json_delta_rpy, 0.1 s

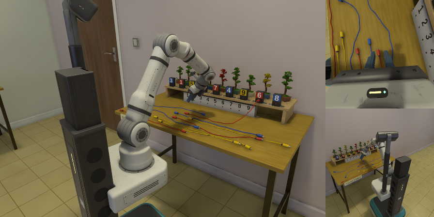R 589 177 106, -4 57 -82, 100 7 0, 26. Base. Camera -370 -766 568, 57 74 -36, 78 -63 -4

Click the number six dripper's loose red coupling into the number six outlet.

{"arm": {"position": {"x": -1.2, "y": 3.0, "z": -8.4}, "rotation": {"roll": 0.0, "pitch": -0.1, "yaw": 1.4}}}
